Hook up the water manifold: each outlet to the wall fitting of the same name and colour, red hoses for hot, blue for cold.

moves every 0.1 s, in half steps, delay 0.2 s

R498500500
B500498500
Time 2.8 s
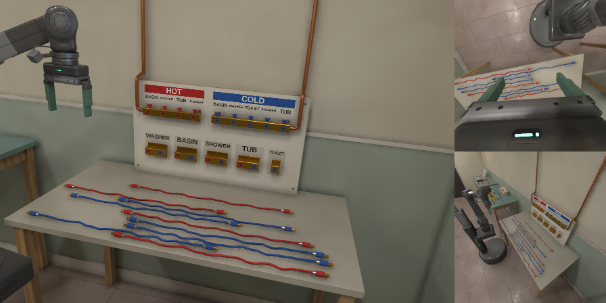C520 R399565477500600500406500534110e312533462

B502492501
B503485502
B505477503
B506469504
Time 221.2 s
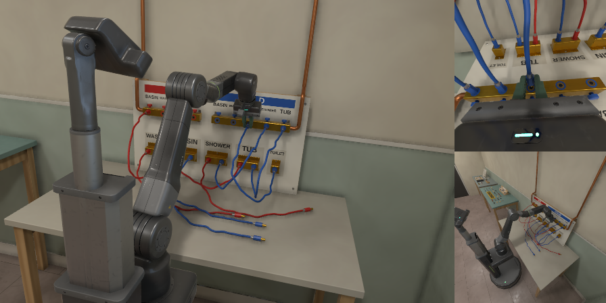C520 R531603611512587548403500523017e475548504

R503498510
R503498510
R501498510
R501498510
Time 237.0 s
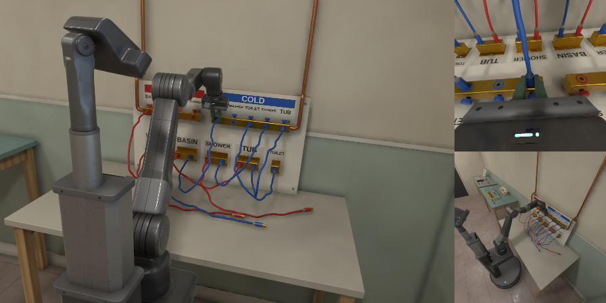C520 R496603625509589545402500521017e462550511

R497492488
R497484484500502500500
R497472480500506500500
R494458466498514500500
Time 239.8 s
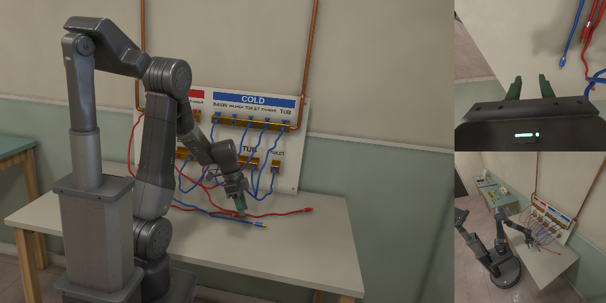C520 R529659518534594491527500596037e468537478

R514500567
R516506557
R517514549500500498500
R518524535
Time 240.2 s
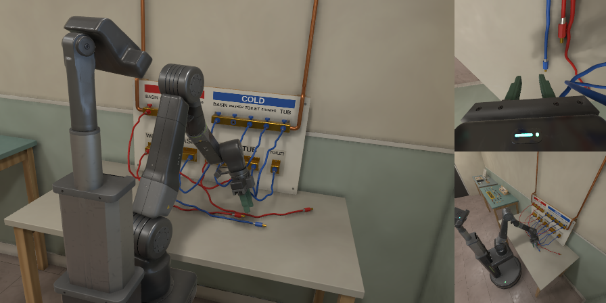C520 R534662534534594489532500595037e473542491

R517532521500500500500
R514530507
R508524499
R504514496
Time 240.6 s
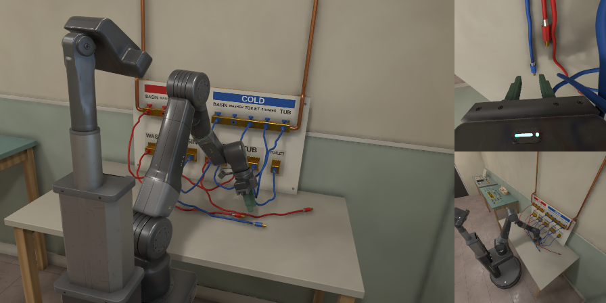C520 R538667542534593488532501595037e478547500

hold
hold
hold
hold
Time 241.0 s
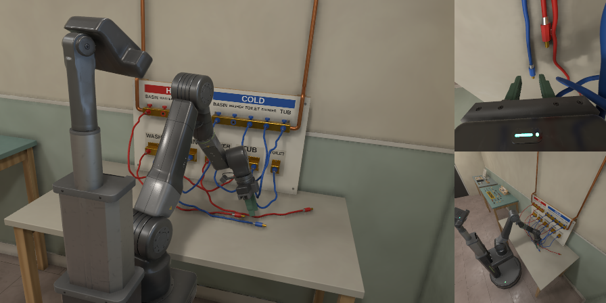C520 R540671542534593488532500595037e480548502

hold
R498498500
hold
R498498500
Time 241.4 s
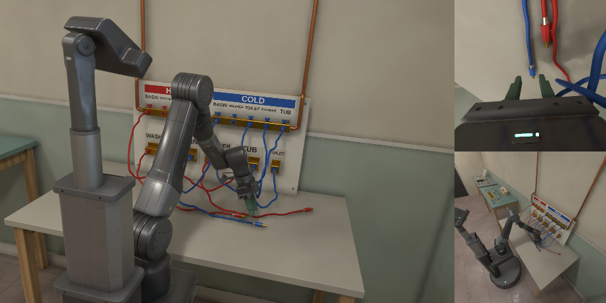C520 R540671542534593488531500595037e479548502

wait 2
R502506498
R504514500500498500500
R510524499500496500500
R514534497502494500500
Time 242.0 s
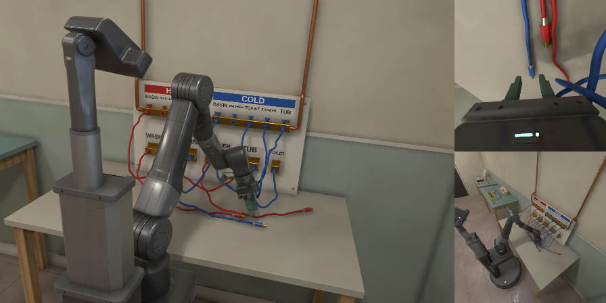C520 R540671542534593489531500595037e480549503

R518540495
R516538495500496500500
R512530497
R506518498500500500464
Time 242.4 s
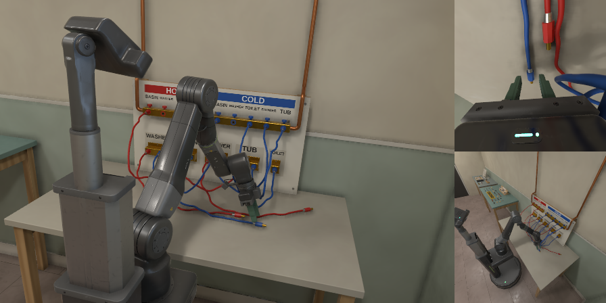C520 R543678542534593490528500596037e484552506

R502508496
R500502496
hold
hold
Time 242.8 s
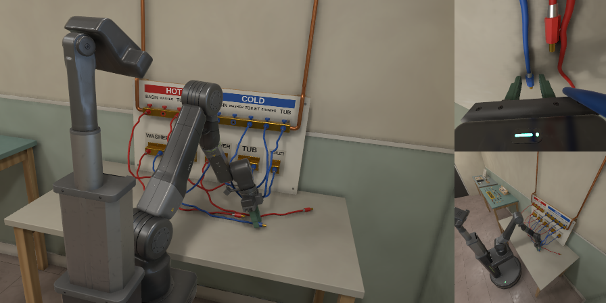C520 R545683542534593490527500596037e487555509

hold
hold
hold
R496486498500498500500
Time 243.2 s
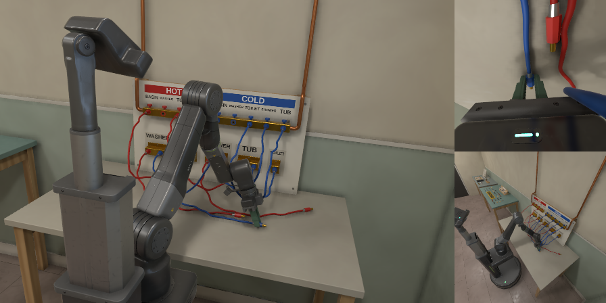C520 R545683542534593490527500596017e487555509

R492472497500494500500
R490454495500492500500
R488442493500490500500
R483442481500488500500
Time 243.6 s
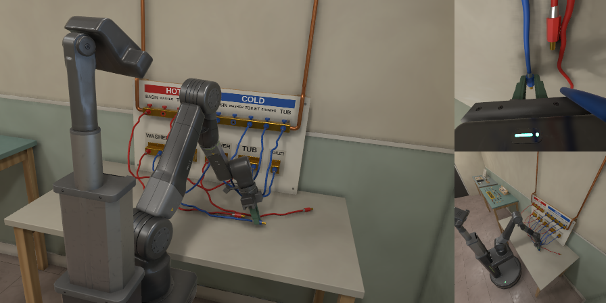C520 R544679541535593491525500597017e485553507

R478452465500490500500
R475470453500492500500
R476486443
R476496433500498500500
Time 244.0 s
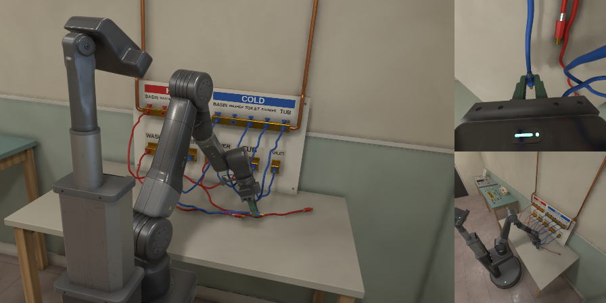C520 R540668536535593494517500599017e479546497

R472494430500494500500
R460466432500480500500
R452430443500468500500
R454400477500456500500
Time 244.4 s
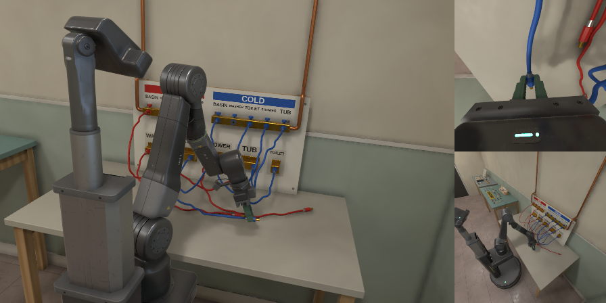C520 R534667522536593496512500599017e475540487

R461384513498450500500
R468378538498448500500
R473378552498448500500
R476380564498448502500
